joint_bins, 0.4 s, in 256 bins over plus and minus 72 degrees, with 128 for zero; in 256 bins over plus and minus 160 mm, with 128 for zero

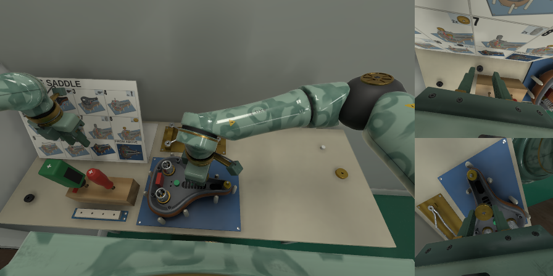R joints 83 7 -104 106 -135 95 -4, 322 32 127, 0 0 -100, -98 21 0, 38. L joints 99 75 -119 104 107 -77 -134, 403 430 135, 0 -1 -100, -9 -100 1, 39. Torso joints 378. Base. Camera 123 5 615, 56 4 -83, 6 -100 0

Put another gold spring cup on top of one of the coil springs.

128 100 131 111 130 135 137 69 128 128 128 128 128 128 128 91 128 128 128 128
